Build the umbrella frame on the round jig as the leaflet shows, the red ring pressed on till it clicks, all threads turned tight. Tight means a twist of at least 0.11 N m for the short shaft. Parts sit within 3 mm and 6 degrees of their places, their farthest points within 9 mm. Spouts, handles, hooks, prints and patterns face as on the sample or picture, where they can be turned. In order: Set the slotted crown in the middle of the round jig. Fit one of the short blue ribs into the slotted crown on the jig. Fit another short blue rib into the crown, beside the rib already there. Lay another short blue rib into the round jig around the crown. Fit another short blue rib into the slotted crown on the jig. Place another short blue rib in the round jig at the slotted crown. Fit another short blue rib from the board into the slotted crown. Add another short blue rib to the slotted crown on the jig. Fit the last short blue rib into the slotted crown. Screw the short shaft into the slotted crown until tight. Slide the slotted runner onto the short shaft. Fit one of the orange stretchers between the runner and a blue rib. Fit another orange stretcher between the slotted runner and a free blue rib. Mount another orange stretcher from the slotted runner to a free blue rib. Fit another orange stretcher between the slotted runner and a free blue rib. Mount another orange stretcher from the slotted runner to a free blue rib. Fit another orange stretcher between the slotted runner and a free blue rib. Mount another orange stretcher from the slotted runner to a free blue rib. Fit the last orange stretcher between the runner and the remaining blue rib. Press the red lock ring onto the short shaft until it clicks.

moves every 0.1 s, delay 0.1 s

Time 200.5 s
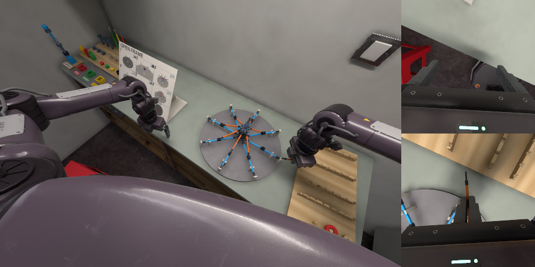C559 R597654309520598499493501400004e623557255 L447666348500600500596500473110e395568303

R448489541503528509500e469491543
R453495537504526508500e472503533
R461502531504522508500
R474508521503516506500
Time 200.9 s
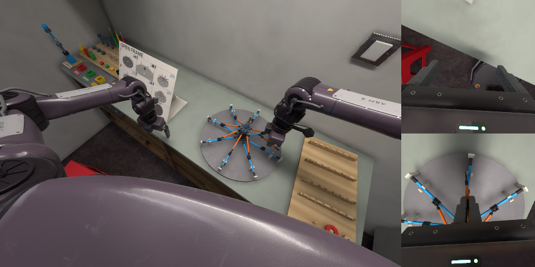C559 R575650327506600497454500411004e611552274 L447666348500600500596500473110e396568302

R487512510502509503500
R495509504
hold
R501499498501500500500
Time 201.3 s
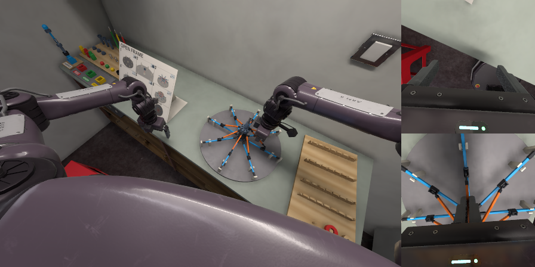C559 R567655333500600500440500420004e606557277 L447666348500600500596500473110e395568302

R501499498
hold
R500501499
R500503498
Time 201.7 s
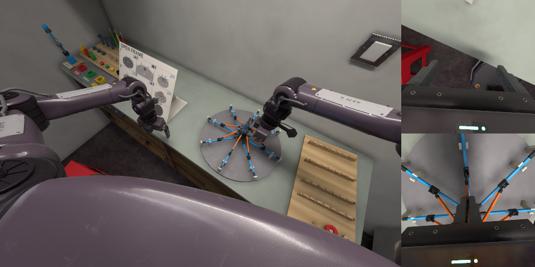C559 R567655333500600501440501420004e607557277 L447666348500600500596500473110e395568303

R500506498
R501509499500500501500
R501509499
R501506498500500500516
